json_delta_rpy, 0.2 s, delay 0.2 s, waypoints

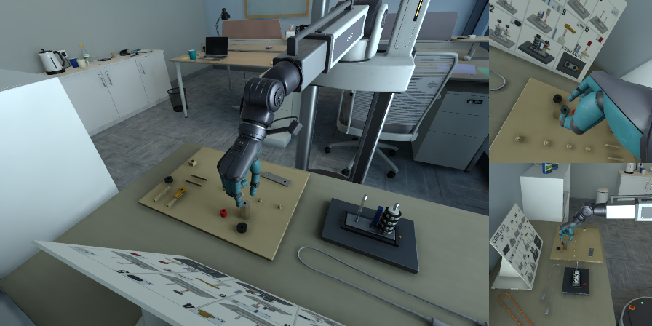R 750 -98 79, 2 8 -100, 97 -25 0, 14, tips 15 24 122, 15 71 123, 7 36 87, -8 32 78, -18 32 70. Base. Camera 1068 87 443, -70 -40 -59, -46 89 -6

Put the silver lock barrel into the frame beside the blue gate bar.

{"arm": {"position": {"x": 0.0, "y": -4.4, "z": -25.2}, "rotation": {"roll": 0.3, "pitch": 0.2, "yaw": -0.1}, "thumb": {"thumb_x": 0.0, "thumb_y": 1.0, "thumb_z": 0.0}, "index": {"index_x": 0.0, "index_y": -0.3, "index_z": -0.1}, "middle": {"middle_x": 0.0, "middle_y": 0.0, "middle_z": 0.1}, "ring": {"ring_x": 0.0, "ring_y": -0.4, "ring_z": -1.2}, "little": {"little_x": 0.9, "little_y": 0.4, "little_z": 0.0}}, "base": {"forward": 0.1, "left": 0.1, "turn_left": 0.0}}
